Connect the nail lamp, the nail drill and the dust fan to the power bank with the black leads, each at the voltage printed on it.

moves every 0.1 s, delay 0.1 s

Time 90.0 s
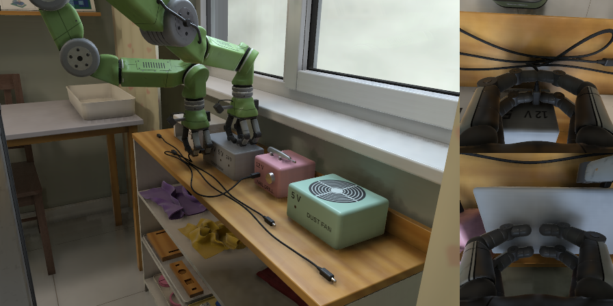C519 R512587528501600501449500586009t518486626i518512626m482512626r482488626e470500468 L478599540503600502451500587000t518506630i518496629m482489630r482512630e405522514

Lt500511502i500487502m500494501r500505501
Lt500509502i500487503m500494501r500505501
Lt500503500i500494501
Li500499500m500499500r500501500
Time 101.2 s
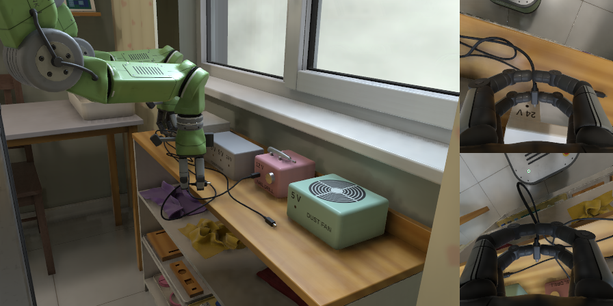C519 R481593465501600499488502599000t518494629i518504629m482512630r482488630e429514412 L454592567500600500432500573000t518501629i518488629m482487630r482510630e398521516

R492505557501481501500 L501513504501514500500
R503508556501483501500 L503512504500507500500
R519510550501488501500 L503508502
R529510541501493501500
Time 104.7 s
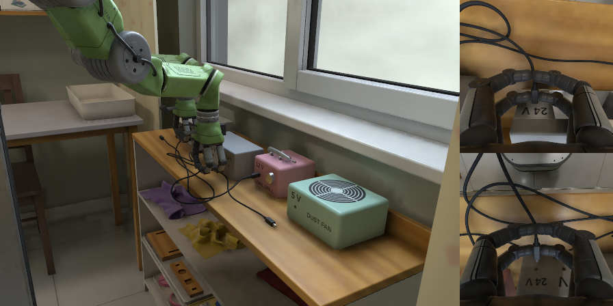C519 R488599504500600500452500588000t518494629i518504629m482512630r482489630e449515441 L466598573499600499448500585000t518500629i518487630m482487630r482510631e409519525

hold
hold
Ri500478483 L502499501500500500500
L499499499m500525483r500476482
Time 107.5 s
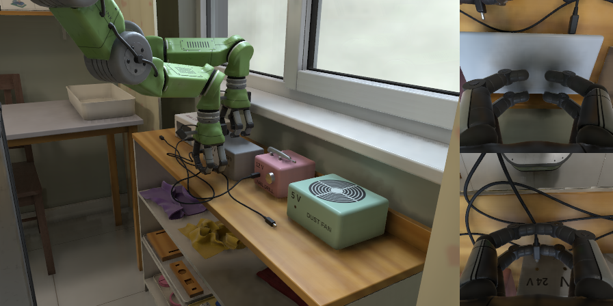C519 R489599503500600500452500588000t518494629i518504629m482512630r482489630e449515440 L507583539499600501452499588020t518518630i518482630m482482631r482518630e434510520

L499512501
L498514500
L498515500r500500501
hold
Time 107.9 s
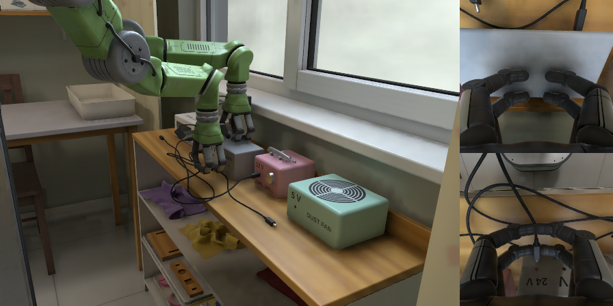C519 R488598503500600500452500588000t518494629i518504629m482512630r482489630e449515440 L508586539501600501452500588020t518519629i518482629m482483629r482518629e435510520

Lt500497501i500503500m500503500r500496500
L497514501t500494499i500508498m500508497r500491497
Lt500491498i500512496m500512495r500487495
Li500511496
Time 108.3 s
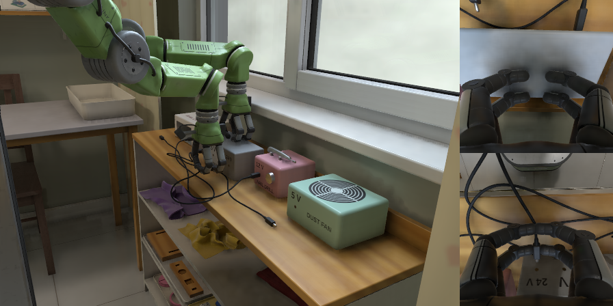C519 R488599503500600500452500588000t518494629i518504629m482512630r482489630e450515441 L508586539501600501452500588019t518518628i518483628m482484628r482517628e435510520

Lt500495501i500506499m500505499r500495499
L497510498t500500504i500499503m500498503r500502503
Lt500502505i500495504m500495504r500505504
R504500501 Lt500504505i500493505m500493505r500507505
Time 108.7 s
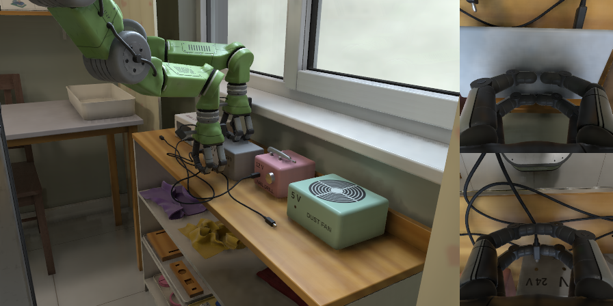C519 R488599503500600500452500588000t518494629i518504629m482512630r482489630e450515441 L508587539500600500453500588003t518512625i518493624m482493625r482507625e435510521

R508500504 Li500492505m500492505r500508505
R511500505 Lt500504505
R510500505 Lm500492504r500508504
R509500505500499499500 Lt500504504i500492504
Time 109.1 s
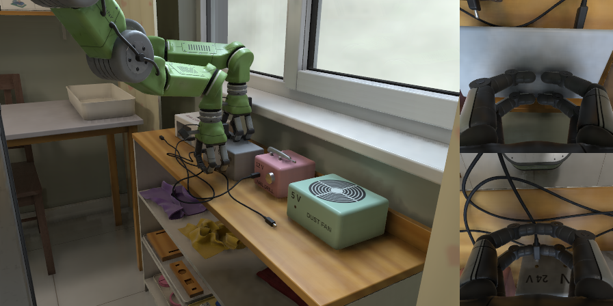C519 R491599504500600500452500588000t518494629i518504629m482512630r482489630e451514443 L509587539501600501453500588006t518513626i518491625m482491626r482509626e435510520

R509499505 Lr500507504
R509499504 Lm500493504
R509498505
R510497506m500476483 Li500494504r500506504
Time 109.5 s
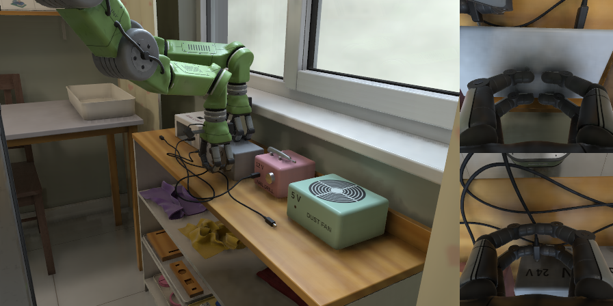C519 R494599506501600500451501587000t518494630i518504629m482512630r482489630e453514445 L509587539501600501452500588008t518513626i518489626m482489626r482511626e435510520

R512495507
R510497507501501500500 Lm500494504r500506504
R508499506 Lt500504504i500494504
hold
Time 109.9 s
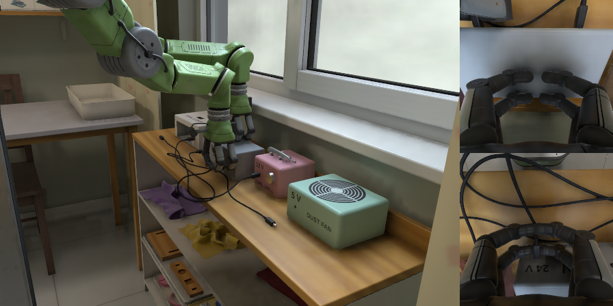C519 R496599507500600499451501587000t518494630i518504629m482511630r482488630e455513447 L509587539501600501452500588010t518514626i518488626m482488627r482512627e435510520

Lt500504504
hold
hold
R502499502
R499499499
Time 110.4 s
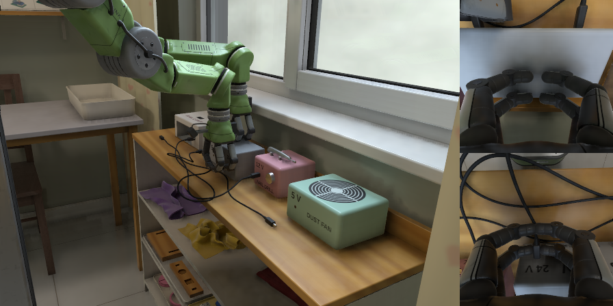C519 R496599507501600500452500587000t518494630i518504629m482511630r482488630e455513446 L509587539501600501452500588010t518514626i518488626m482488627r482512627e435510520

R498500498t500509493i500485489m500482488r500518488
Rt500498498i500500497m500494496r500505496
R499500499t500490501i500511501m500504500r500496500
Rt500489501i500513502m500505500r500494500
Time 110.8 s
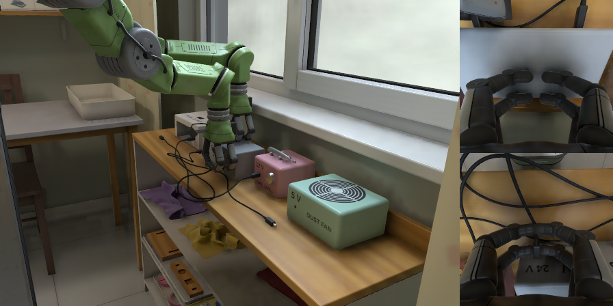C519 R496598506501600500452500588000t518493629i518504629m482512630r482489630e454514445 L509587539501600501452500588010t518514626i518488626m482488627r482512627e435510520

Rt500491502i500513503m500506501
Rt500497500i500506501
Ri500501500m500501500r500499500
R500499500t501500500i500501500m500501500r500499500 L495510499
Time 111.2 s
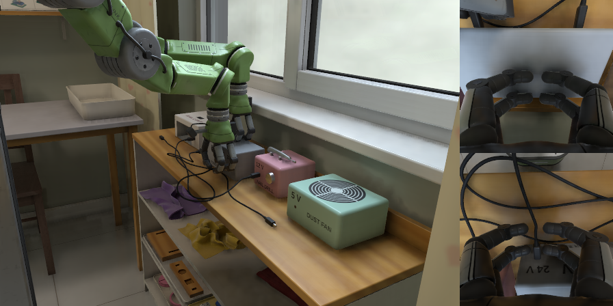C519 R495598506501600500452500588019t518482631i518518631m482517631r482483630e454514445 L509587539501600501452500588010t518514626i518488626m482488627r482512627e435510520

R499492499 L493502499
R498484497i500501500 L488493501
R502475488 L477485513i500496503
R506471477 L467479525
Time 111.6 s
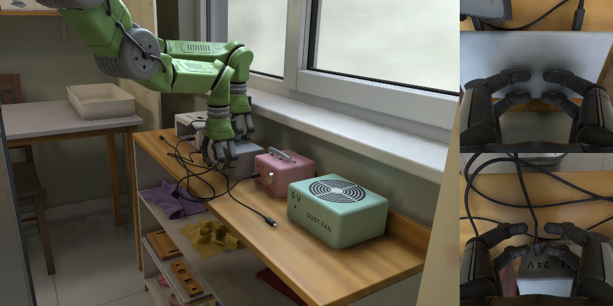C519 R495595506500600500452500588020t519482631i518518631m482518631r482482630e453514444 L507586539500600500452500588016t518517629i518484629m482484629r482516629e433511520

R511475467t499500500 L458483534i500499501m500499501r500502501
R515484460 L454489538500499501500m500499501
R519494456 L453496541
R520501455 L455500542500499501500
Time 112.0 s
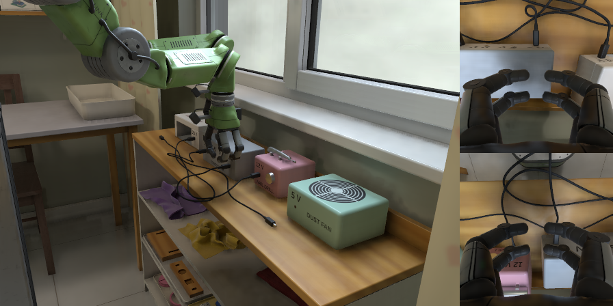C519 R499586494501600501452499588020t518482631i518518631m482518631r482482630e449513435 L492579551501600500452500588019t518518630i518483630m482483631r482518631e421515522

R520506455 L455504542500499501500
R520509456 L454506542
R519512456 L453509541501499501500
R517514456 L453511540501498501500
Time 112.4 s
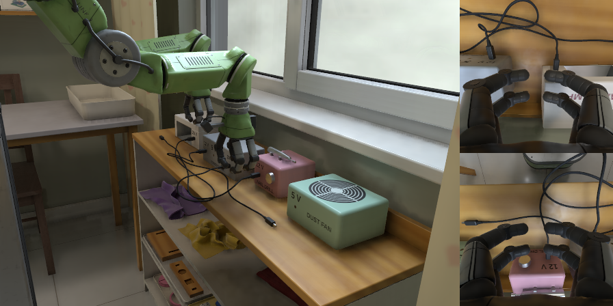C519 R508587476500600501452499588020t518482631i518518631m482518631r482482630e447514429 L475580568500600499451501587019t518518630i518482631m482482631r482518631e411517524

R517516457 L454513540
R518517458 L455515539
R518519458 L456518539501499500500
R517519459 L457520538
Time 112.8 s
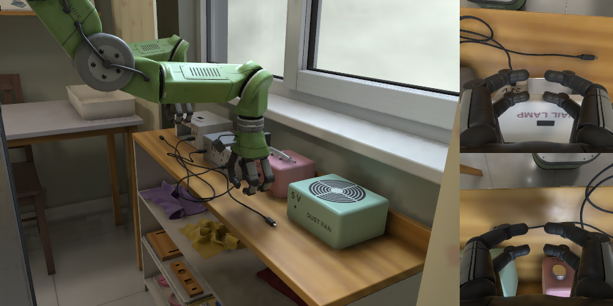C519 R514592461500600501452499588020t518482631i518518631m482518631r482482630e446516427 L459584583500600499449501586019t518518630i518482631m482482631r482518631e406518527

R515516466 L458525536501499501500
R511512474 L462527533
R505507486 L471525525
L480520516
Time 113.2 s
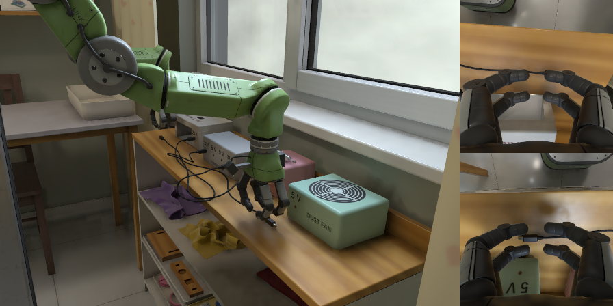C519 R521600445500600501452499588020t518482631i518518631m482518631r482482630e449517426 L440595600500600499449501586019t518518630i518482631m482482631r482518631e404518534

L489512508
R500500499
hold
hold
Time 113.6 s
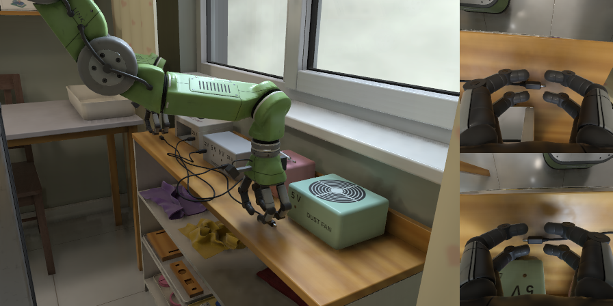C519 R522601444500600500452500588020t518482631i518518631m482518631r482482630e449517426 L435601605500600500448500586019t518518630i518482631m482482631r482518631e404517537

hold
hold
R506504502 L505504502
R511508504 L510509504
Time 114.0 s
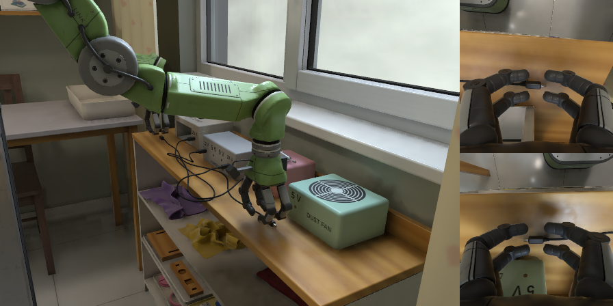C519 R522601443500600500452500588020t518482631i518518631m482518631r482482630e449517426 L435601604500600500448500586019t518518630i518482631m482482631r482518631e404517537

R508512503 L507512502
R500513499 L500512498
R490506494500500500500 L493502494
R484496491500502500500 L489492493500498499500
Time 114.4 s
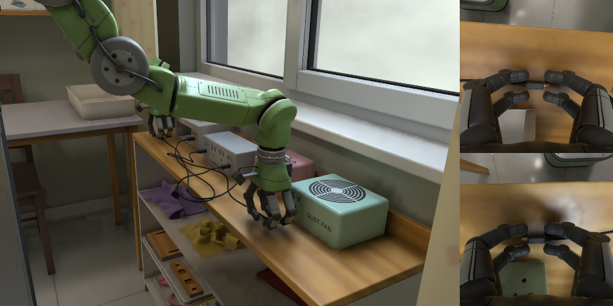C519 R525605445500600500452500588020t518482631i518518631m482518631r482482630e454517427 L438605605499600500448500586019t518518630i518482631m482482631r482518631e406516540

R487490494500509500500 L492489494500488499500
R494489499500519500500 L499491496500477500500
R500492503500529500500 L504495497500469500500
R501496505500535500500e501501501 L505497498500465500500
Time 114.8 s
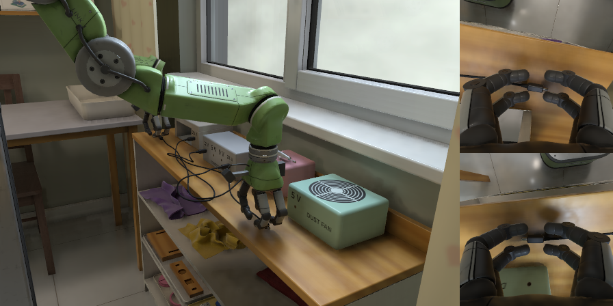C519 R520603443500600500463500593020t518482631i518518631m482518631r482482630e449517425 L435602603500600500436500576019t518518630i518482631m482482631r482518631e404518536

R500499505500538500500e500501501 L504499497500464500500
R499499505500539500500e500500501 L503498496500463500500
R498498504500539500500e501498501 L502498495500463500500
R498499503501539500500 L502498496500463500500
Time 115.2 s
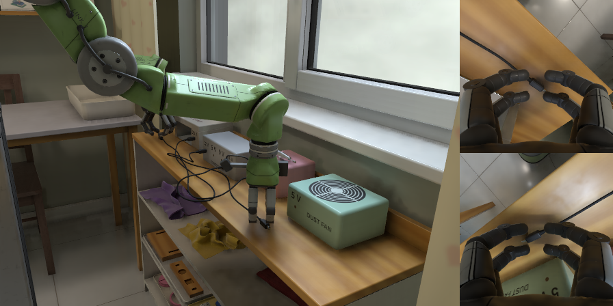C519 R521602445500600499515500599020t518482631i518518631m482518631r482482630e449517426 L437602602500600500407500536019t518518630i518482631m482482631r482518631e404519535

R498498504501538500500 L503498496500464500500
R499498505500538500500 L504498496500464500500
R499499505500538500500 L503499496500464500500
R500499504500537500500 L503498498500465499500m500499500
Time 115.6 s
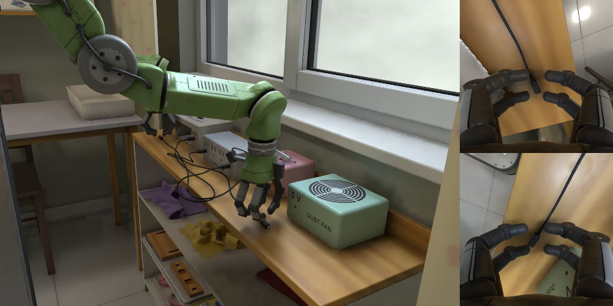C519 R520601447500600500564500577020t518482631i518518631m482518631r482482630e449516426 L438601601499600500401499485019t518518630i518482631m482483631r482518631e404519534

R499499503500530500500 L503498498500472499500
R499498502500521500500 L502499498500480500500
R498500500501511500500 L500499498500489500500
R499500499 L500499499
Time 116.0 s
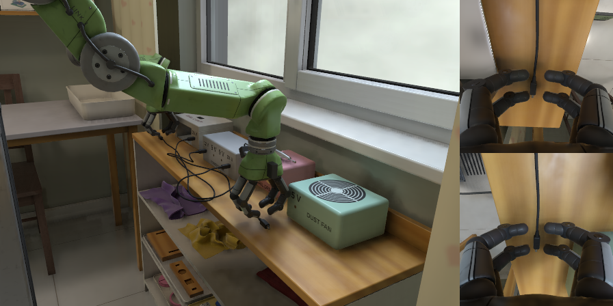C519 R520601448500600499590500543020t518482631i518518631m482518631r482482630e450515426 L440601600500600500415500447019t518518630i518482631m482482631r482518631e404519534

Li500499500
hold
R500501500e503495501 L500500500e502492504
R501507499 L500503500499504500500e503492505
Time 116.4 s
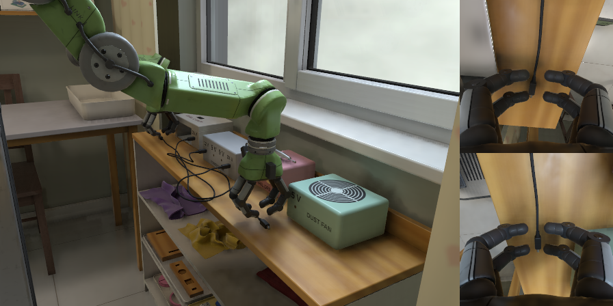C519 R520601448500600500592500540020t518482631i518518631m482518631r482482630e449515426 L440601600500600500417500444019t518518630i518483630m482482631r482518631e404519534

R502513499 L500506501500508500500i500498500
R501516498 L501510501500511501500
R501513499 L501511501500510501500i500499500
R499509499 L501511500500507500500i500501500
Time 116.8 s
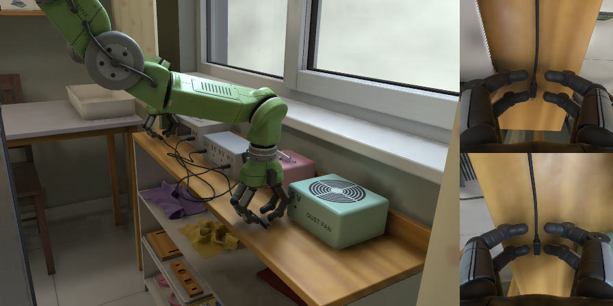C519 R521605448500600500591500540020t518482631i518518631m482518631r482482630e452515427 L440603600500600500412500452020t518518630i518481630m482483631r482518631e405517535

L500510499i500501500
L500507499
L500503499
Rt501500501
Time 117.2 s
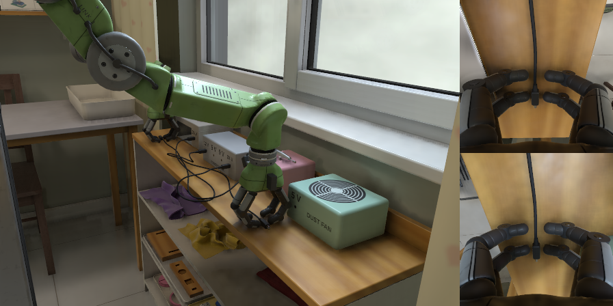C519 R521607448500600500591500540020t518482630i518518630m482517630r482482630e452515427 L440607600500600500410500457020t518518630i518482630m482483630r482518630e406517537

Rt500504500i500495500m500496500r500504500 Lt500495500i500505500m500504500r500495500
hold
Rt500504500m500495500r500504500 Lm500505500
Rt500503501i500496501m500496501r500504501 Lt500497501i500504501m500504501r500496501
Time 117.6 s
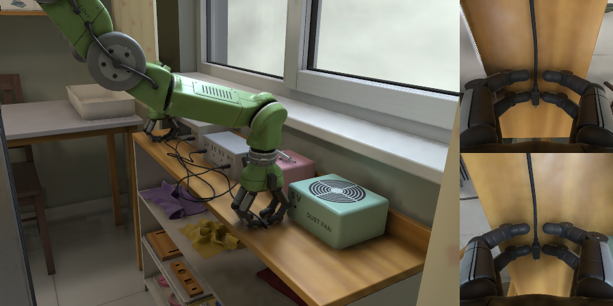C519 R521607448500600500591500541014t518485630i518515630m482515630r482485630e452515427 L440607601500600500410501457013t518514630i518485630m482485630r482515630e406517537

Ri500496501m500496501r500504501 Li500504501m500504501r500496501
Rt500503501i500496501m500499501r500499501 Lt500497501i500504501m500499501r500501501
Rt500504500i500495500m500501500r500499500 Lt500497500i500505500m500499500
Rt500504500i500495500 Lt500496500i500505500
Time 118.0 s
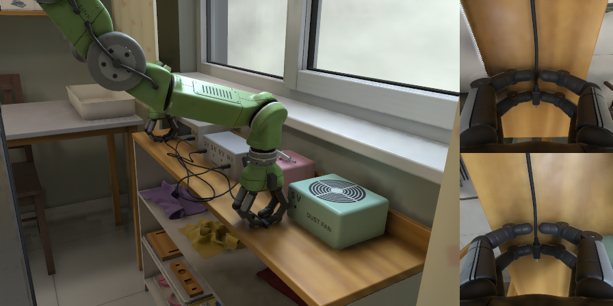C519 R521607448500600500591500540006t518488631i518511631m482513631r482487631e452515427 L440607601500600500410500457006t518511631i518490631m482487631r482513631e406517537

Rt500504500i500495500 Lt500496500i500505500r500501500
Rt500504500i500495500 Lt500496500i500505500
Rt500504500i500495500 Lt500496500i500506500
R498502499499499500500t500500499i500498499m500499500r500501500 Lt500498498i500505497m500505498r500495498
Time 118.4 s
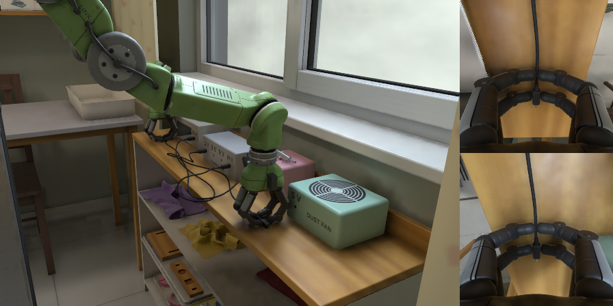C519 R521607448500600501591500540000t518492631i518508631m482513631r482486630e452515427 L440607601500600500410500457000t518508631i518492631m482487631r482514631e406517537

Rt500506496i500489494m500490495r500510495 Lt500492493i500514490m500514492r500486492
Rt500512491i500481486m500481488r500519488 Lt500486489i500522483m500522486r500478486
Rt500516488i500476481m500477483r500523483 Lt500484489i500524482m500523484r500477484
Rm500478484r500523484 Li500523483
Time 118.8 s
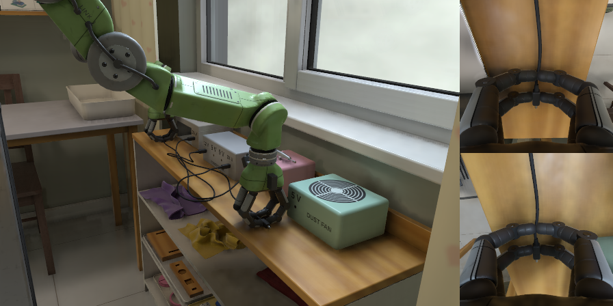C519 R521607448500600500591500541000t518493630i518506630m482511630r482488630e452515427 L440607601500600500410500457000t518507630i518494629m482489629r482512629e406517537

Ri500477483
Rt500514490
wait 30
R499493498 L497493494
R500486496500497500500 L495486487
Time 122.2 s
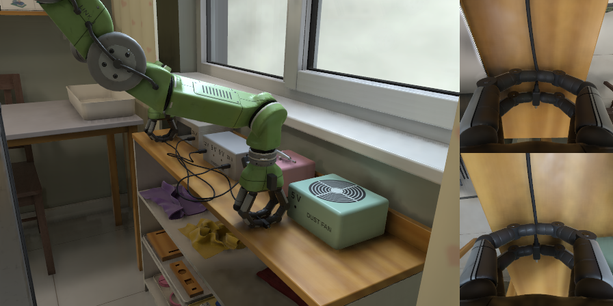C519 R521607448500600500591500541000t518494629i518505629m482511629r482488629e452515427 L440607601500600500410500457000t518506629i518495629m482489629r482512629e406517537

R502482494500487500500 L494482472500506501500
R502484493500477500500 L494483457499513503500
R502486493500471500500i500478483m500477484 L497484446499520504500
R502488493500468500500 L502484444499525504500
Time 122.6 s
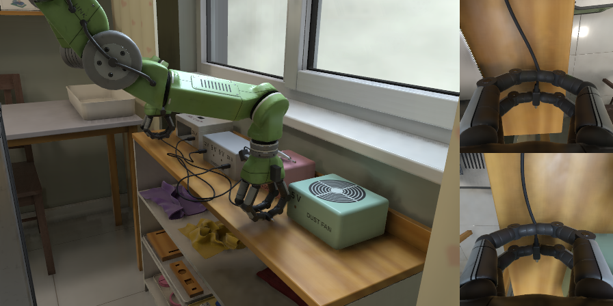C519 R521602447500600500586500552000t518495629i518505629m482511629r482488629e450515426 L439602593499600500407499462000t518506629i518495629m482489629r482512629e401520526

R502489494500467501500 L507485443499529505500
R502490495500467500500 L511487444500531506500
R502490495500468500500 L515489444500534506500
R501490495500468500500 L517491444500535506500
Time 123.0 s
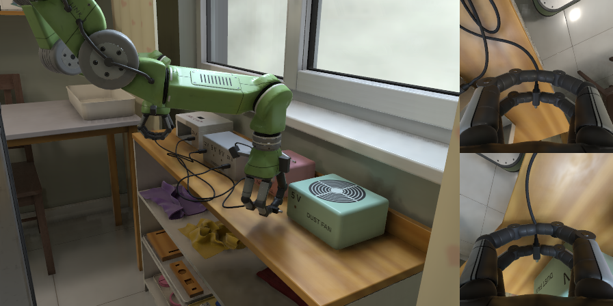C519 R522597444500600500550500587000t518494629i518505630m482511629r482488629e450514426 L441595568492600502400492502000t518506629i518495629m482489629r482512629e393521512

R502490495500468500500 L519492444501536506500
R501492494500468500500 L520494444502535506500
R503494492500468500500 L524496446503534505500
R503498491499467500500 L527499448503533504500
